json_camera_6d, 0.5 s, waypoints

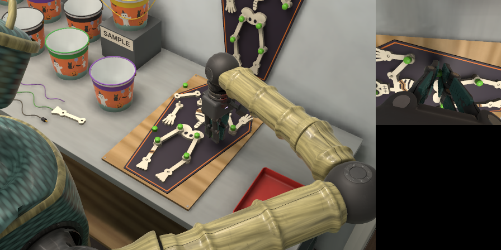R 78 22 1409, -4 71 71, -74 45 -50, 10. Camera 1057, 5 -71 -70
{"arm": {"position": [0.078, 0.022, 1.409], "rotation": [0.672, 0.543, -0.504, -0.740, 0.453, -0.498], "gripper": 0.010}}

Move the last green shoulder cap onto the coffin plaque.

{"arm": {"position": [0.055, 0.077, 1.391], "rotation": [0.671, 0.542, -0.505, -0.739, 0.445, -0.505], "gripper": 0.028}}
